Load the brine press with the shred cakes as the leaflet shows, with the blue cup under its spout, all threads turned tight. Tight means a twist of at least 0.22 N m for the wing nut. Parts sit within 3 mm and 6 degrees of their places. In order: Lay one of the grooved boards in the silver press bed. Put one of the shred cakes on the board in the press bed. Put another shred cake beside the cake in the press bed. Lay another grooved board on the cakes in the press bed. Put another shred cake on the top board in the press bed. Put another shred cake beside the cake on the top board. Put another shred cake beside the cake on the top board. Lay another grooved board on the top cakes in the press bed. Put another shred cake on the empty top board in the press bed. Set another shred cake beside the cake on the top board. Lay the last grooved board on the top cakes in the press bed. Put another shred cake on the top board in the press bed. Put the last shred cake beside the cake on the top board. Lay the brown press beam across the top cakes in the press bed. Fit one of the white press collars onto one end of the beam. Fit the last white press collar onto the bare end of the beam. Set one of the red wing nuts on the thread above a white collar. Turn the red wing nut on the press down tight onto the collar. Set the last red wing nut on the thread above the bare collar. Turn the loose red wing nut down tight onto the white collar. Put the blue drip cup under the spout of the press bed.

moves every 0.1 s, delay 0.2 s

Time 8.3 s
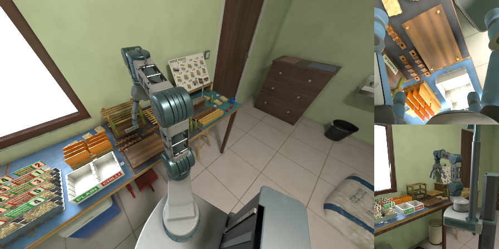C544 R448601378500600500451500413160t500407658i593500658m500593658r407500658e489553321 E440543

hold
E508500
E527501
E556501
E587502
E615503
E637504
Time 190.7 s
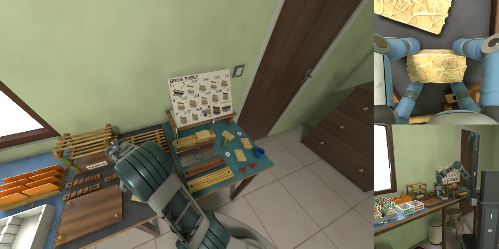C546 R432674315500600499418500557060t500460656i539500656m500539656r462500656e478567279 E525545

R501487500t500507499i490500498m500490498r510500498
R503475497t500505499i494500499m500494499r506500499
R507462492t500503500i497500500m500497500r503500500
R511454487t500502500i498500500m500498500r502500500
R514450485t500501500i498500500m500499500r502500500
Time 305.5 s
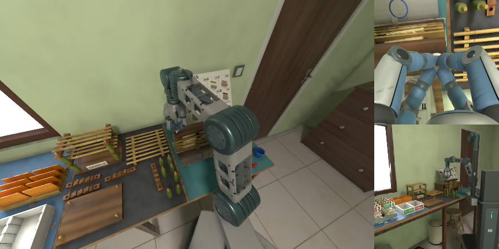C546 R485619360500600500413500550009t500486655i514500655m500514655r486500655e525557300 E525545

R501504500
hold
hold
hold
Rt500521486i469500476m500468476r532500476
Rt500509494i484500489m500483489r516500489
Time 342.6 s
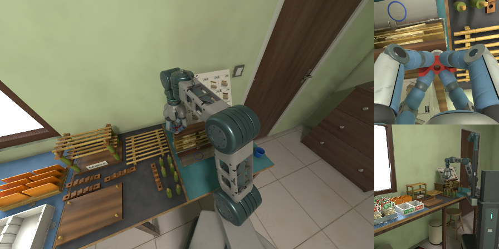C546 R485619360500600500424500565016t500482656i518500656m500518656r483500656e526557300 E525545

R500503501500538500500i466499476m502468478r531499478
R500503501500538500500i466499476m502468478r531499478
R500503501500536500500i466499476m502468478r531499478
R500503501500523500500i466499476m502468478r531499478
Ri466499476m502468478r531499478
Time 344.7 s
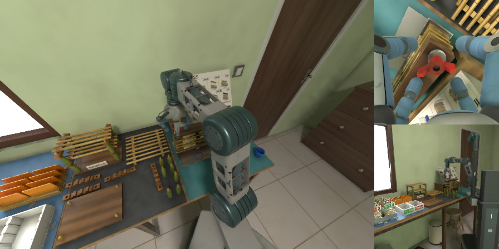C546 R485620360500600501483499599075t500452658i548500657m500546658r453500657e524556299 E525545

hold
hold
hold
hold
R500499500
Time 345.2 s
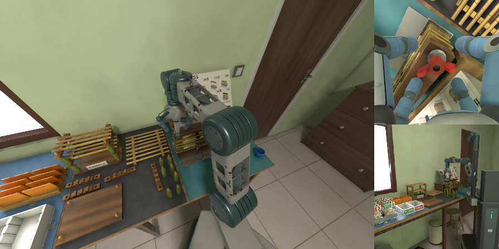C546 R485620360500600501483499599075t500452658i548500657m500547657r453500658e524556299 E525545

R502499498
R516498487
R528496475
R523496467
R507498466
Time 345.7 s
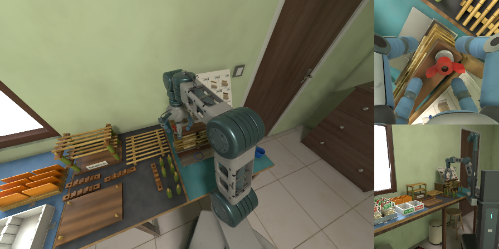C546 R492619355500600501483499599075t500452658i548500657m500547657r453500658e529554292 E525545

R489500471
R479500478499500500500
R473500492
R471501506
R478501520m500498500
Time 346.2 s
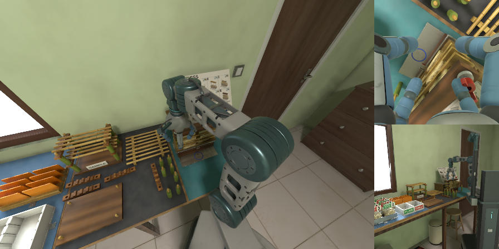C546 R487618342500600501484499599076t500452658i548500657m500548657r453500658e530552285 E525545

R490501528
R508501528m500502501
R521501522m500503501
R529500508m500504501
R529500494
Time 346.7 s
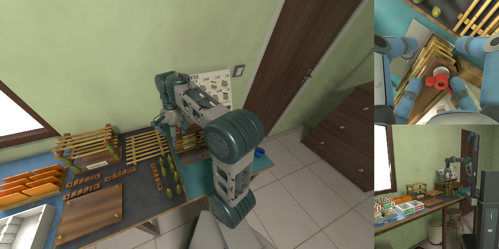C546 R485619354500600500483500599073t500452658i548500657m500545658r453500658e526555294 E525545

R521499480m500502500
R509499472m500500499
R493500472m500498499
R480500478m500496499e491498488
R472500492m500494499
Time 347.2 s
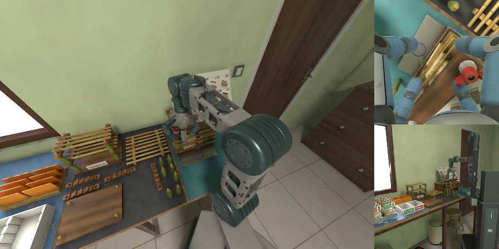C546 R492619345499600501483499599081t500452658i548500657m500552658r453500658e533552285 E525545

R469500506
R478501520m500497500
R491501528
R508501528
R521501522m500503501
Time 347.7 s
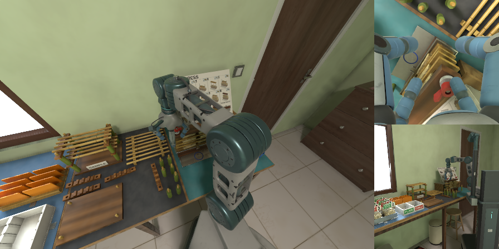C546 R481619349500600500483500599072t500452658i548500657m500543657r453500658e524554291 E525545

R528500508m500504501
R529500494m500504500
R521500480m500503500
R509500472
R493500472
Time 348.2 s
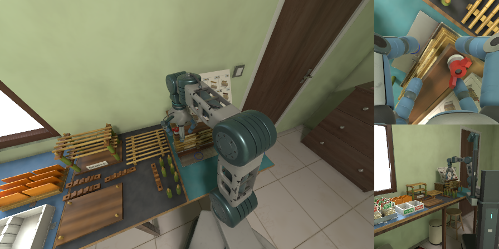C546 R493619351499600501483499599078t500452658i548500657m500550658r453500658e531553288 E525545

R480500478m500496500
R472500492m500495499
R470500506m500496500
R478500520
R490501528m500499500
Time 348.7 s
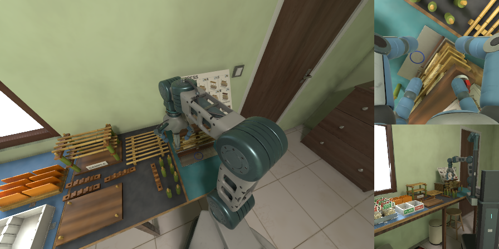C546 R484619344500600500484500599074t500452658i548500657m500546657r453500658e527553286 E525545

R507501528m500502500
R521501522m500503500
R528500508m500504501
R529500494m500504501
R521500480m500503500
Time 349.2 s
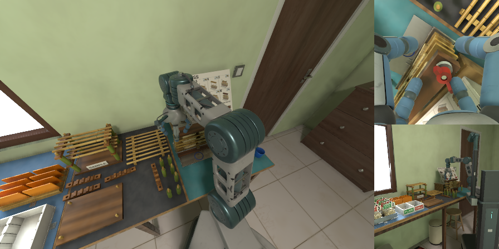C546 R488620354500600500483500599074t500452658i548500657m500546657r453500658e527554293 E525545

R509499472
R493499472
R480500478m500496500
R472500492m500494500
R469500506m500495500
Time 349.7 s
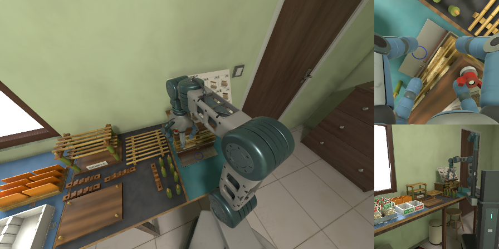C546 R490620343499600501484499599079t500452658i548500657m500550658r453500658e531552283 E525545

R478501520
R490501528
R507501528m500503500
R519501525m500504500
R515500522m500504500
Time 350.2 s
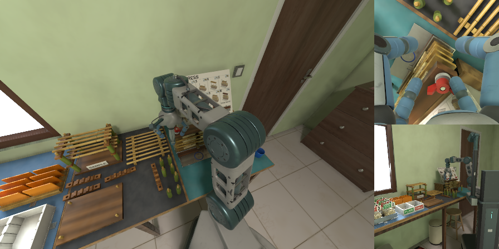C546 R483620353500600500483500599072t500452658i548500657m500544657r453500658e524554292 E525545

R504500520m500504500
R498500513
Rm500501500
hold
R500500499
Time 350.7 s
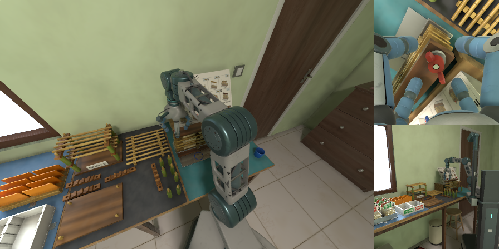C546 R485620360500600500483500599076t500452658i548500657m500548657r453500658e523556298 E525545

hold
hold
R500501500500488500500t500505500i496500501m500496501r505500500
R500502500500476500500
R500501500500471500500t500505500i496500500m500495500r505500500
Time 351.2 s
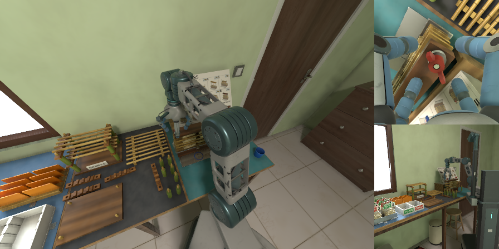C546 R485620360500600500477500597075t500453658i547500657m500547657r454500658e524556298 E525545

R500500500500472500500t500506500i495500500m500494500r505500500
R500500500500483500500t500506500i494500500m500494500r505500500
R500500500500494500500t500506500m500495500r505500500
Rt500506500i495500500m500494500r505500500
Rt500506500i494500500m500494500r505500500
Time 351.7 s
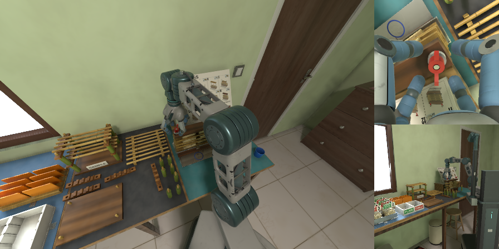C546 R485620360500600500443500582056t500464658i539500658m500539658r462500657e525557299 E525545

Rt500506500m500494500r505500500
Rt500506500i495500500m500494500r505500500
Rt500506500i495500500m500494500r505500500
Rt500506500i495500500m500494500r505500500
Rt500506500i495500500m500494500r505500500
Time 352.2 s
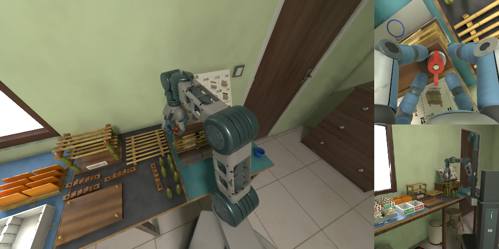C546 R485620360500600500443500582040t500472658i532500658m500531658r469500657e525557299 E525545

Rt500506500i495500500m500494500r505500500
Rt500506500i495500500m500494500r505500500
Rt500506500i495500500m500494500r505500500
Rt500501500i495500500m500494500r505500500
Rt500500499i495500500m500494500r505500500
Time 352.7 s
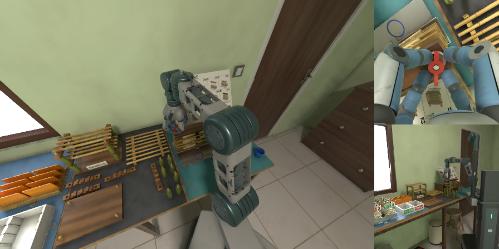C546 R485620360500600500443500582022t500480659i525500658m500521658r477500657e525557299 E525545

Ri495500500m500499500r505500500
R500500500500503500500i495500500r505500500
R501500500500518500500i494500500r500500499
R500500500500534500500t500507497i491500496m500489495r509500496
R500500500500542500500t500517491i476500485m500472484r525500485
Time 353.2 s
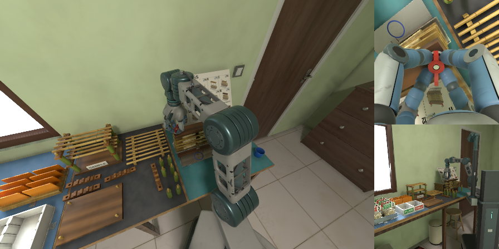C546 R485620360500600500452500588022t500479658i520500658m500520658r480500658e524557299 E525545

R500500500500543500500t500526484i463500472m500461472r538500473
R500499500500543500500t500528482i461500469m500459469r540500469
R500499500500543500500t500527483i462500470r539500470
R500499500500543500500t500526484
R500499500500540500500t500523486i465500475m500463474r536500475
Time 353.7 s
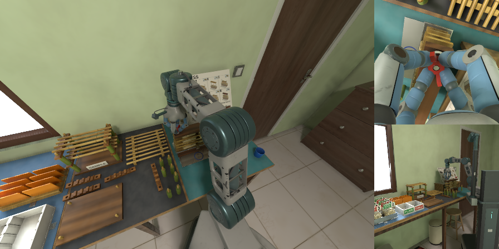C546 R485621360500600500529500596016t500482656i517500657m500517657r482500656e522556297 E525545

R500499500500526500500t500526484i462500471m500460470r539500471
hold
hold
hold
R500498500500498500500t500514493i479500488m500478488r522500488
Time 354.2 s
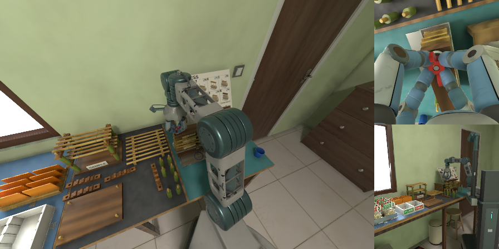C546 R485621360500600500561500579016t500482656i517500657m500517657r483500656e520556297 E525545

R500498500500494500500t500499500i499500500m500501500r501500500
R500499500500495500500t500498500i502500500m500502500r498500500
R500499500t500496500i504500500m500504500r496500500
Rt500494500i507500499m500508499r494500499
Rt500492500i508500499m500509499r493500499
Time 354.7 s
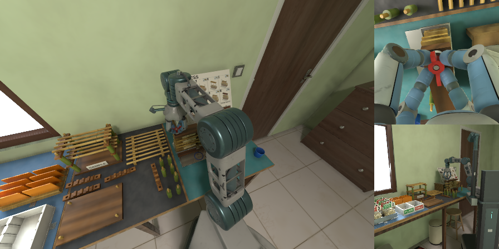C546 R485620360500600500555500583022t500479657i520500658m500520658r479500657e521556297 E525545

Rt500493501i506500500m500506500r495500500
Rt500498501
Rm500500501
R500499500t500494500i508500500m500507500r492500500
R501491499t500481500i520500500m500519500r480500500
R503482497t500477500i524500500m500524500r476500500
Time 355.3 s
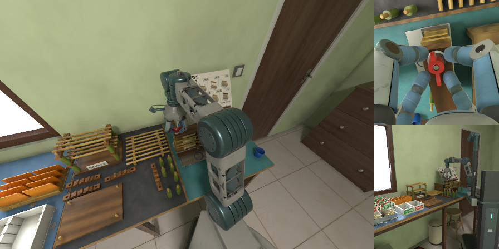C546 R485620360500600500555500583037t500472658i527500657m500528657r473500657e520556297 E525545

R512480487i518500500m500518500
R523485476r490500500
R535493466500499500500
R543501462500497500500
R549508468500492498500
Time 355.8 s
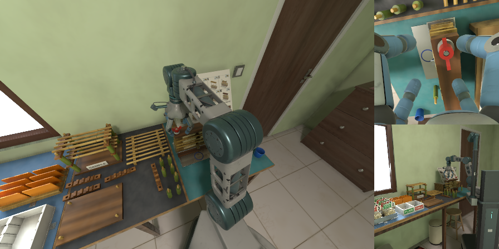C546 R492613353500600501555500583084t500448658i551500657m500551658r449500657e528553287 E525545

R553513477500487496500
R556518488501481495500
R558521496502477494500
R558522500502475493500
R557522502503474493500
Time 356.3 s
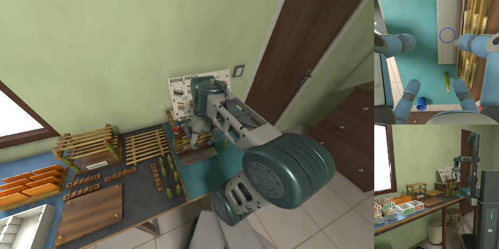C546 R520619341504600504534495594085t500448658i552500657m500552658r448500657e545552271 E525545

R557522503504474494500e519503484
R558522504505474495500e519504483
R558522504505474495500
R558522503506474495500
R557522503506475496500
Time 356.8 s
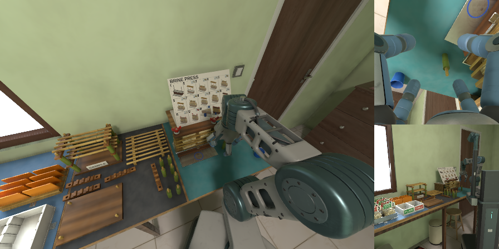C546 R551631343510598514486487598085t500448658i552500657m500552658r448500657e556554263 E525545

R557521502506474497500
R558522503506474498500
R558522503507474499500
R558521503507474500500
R558521503507474500500
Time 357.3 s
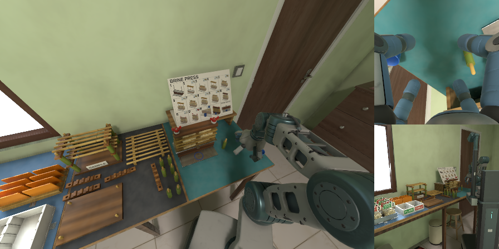C546 R581643345505596529442479578085t500448658i552500657m500552658r448500657e568553261 E525545

R558521503507475500500
R554520503507477501500
R542515503506482501500
R529510502504488501500
R514505501502494501500
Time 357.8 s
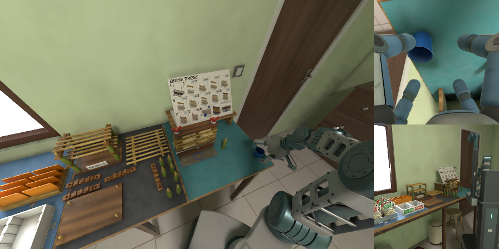C546 R610654347488592538414471542085t500448658i552500657m500552658r448500657e590553272 E525545

hold
hold
hold
hold
hold
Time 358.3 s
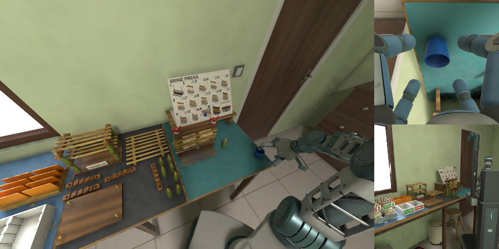C546 R616656347484590540411469534085t500448658i552500657m500552658r448500657e595554274 E525545

R498511503
R497521506
R496525510
R496524511
R496521511500501499500
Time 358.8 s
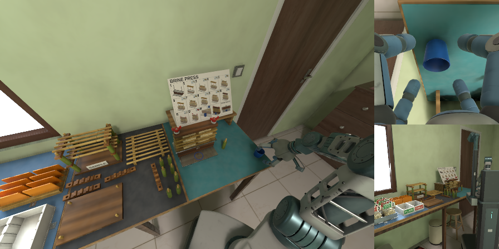C546 R615662349484590539411469534085t500448658i552500657m500552658r448500657e598556279 E525545

R497516509
R498509505
hold
hold
hold
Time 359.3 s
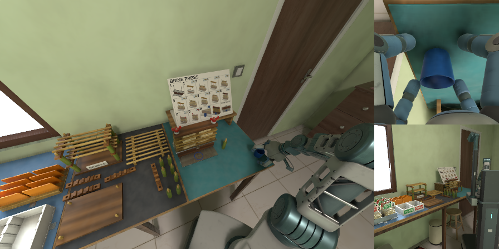C546 R613670353485591539411470535085t500448658i552500657m500552658r448500657e600558286 E525545

Rt500505500i495500500m500495500r505500500
hold
Rt500505500m500495500
Rt500505500i495500500m500495500r505500500
Rt500505500i495500500m500495500r505500500
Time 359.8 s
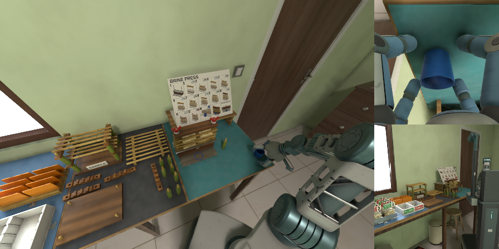C546 R613670353485591540411470535076t500452658i548500657m500548658r452500657e600558286 E525545

Rt500505500i495500500m500495500r505500500
Rt500505500i495500500m500495500r505500500
Rt500505500i495500500m500495500r505500500
Rt500505500i495500500m500495500r505500500
Rt500505500i495500500m500495500r505500500
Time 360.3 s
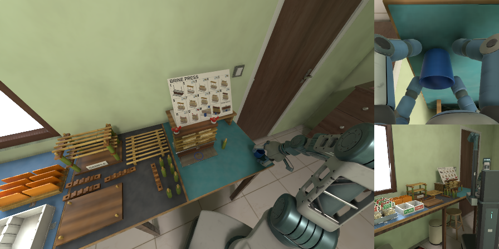C546 R613670353485591540411470535062t500460658i541500657m500541658r459500657e600558286 E525545

Rt500505500i495500500m500500499r499500500
Rt500505500i496500500m500502500
Rt500505500i496500500m500502500
Rt500505500i496500500
Rt500505500i496500500
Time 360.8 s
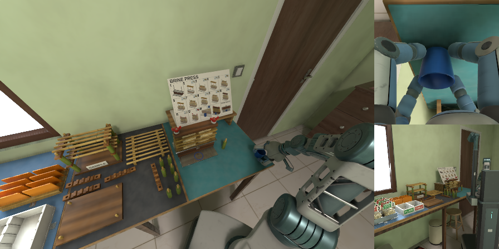C546 R613670353485591540411470535053t500468658i534500657m500540657r459500657e600558286 E525545

Rt500505500i496500500
Rt500505500i496500500
Rt500503500i496500500
Rt500500499i496500500
Ri496500501
Rt500499500i496500500
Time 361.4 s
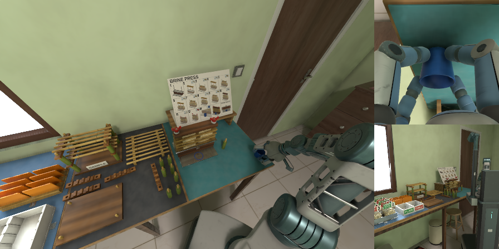C546 R613670353485591540411470535048t500474658i528500657m500541658r459500657e600558286 E525545

Ri499500500
Rt500504499i495500497m500493498r507500498
Rt500508497i489500495m500487497r513500497
Rt500510496i485500493m500483495r517500495
hold
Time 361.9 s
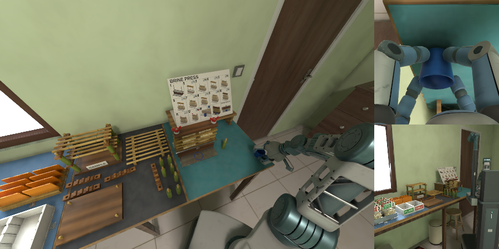C546 R613670353485591540411470535045t500475657i525500657m500539657r459500657e600558286 E525545

hold
hold
hold
R497492500
R492485500
